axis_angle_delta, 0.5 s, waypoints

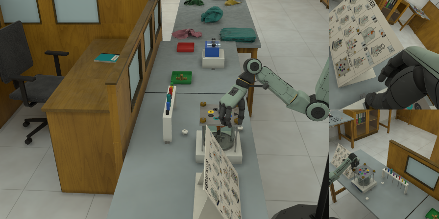R 485 -181 234, -1 0 -100, 98 20 -1, 35, tips 37 27 149, 30 81 150, 8 81 150, -13 48 79. Base. Camera 1326 1105 1151, -32 -81 -49, -92 39 -3

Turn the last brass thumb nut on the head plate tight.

position: -2.3 -1.9 0.0; rotation: -0.48 -0.85 -0.23 0.8; gripper: 2.0; thumb: -2.5 1.4 -0.3; index: 0.1 0.1 0.0; middle: 0.0 0.0 0.0; ring: 0.0 0.0 0.0
base: 0.0 0.0 0.0
